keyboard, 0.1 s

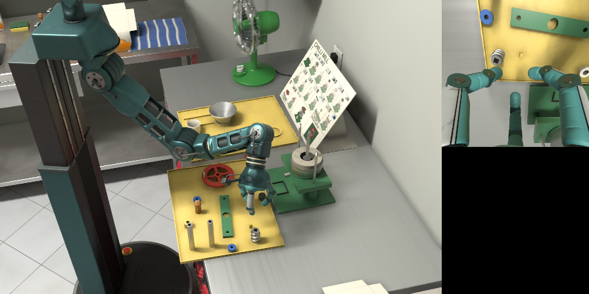R 58 1224 1168, 0 100 0, 30 0 95, 45, tips 0 -31 153, 27 15 152, -27 15 153. Base. Camera 1356, -3 64 77, 100 4 0

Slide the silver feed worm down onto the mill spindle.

> f9 s12 e3
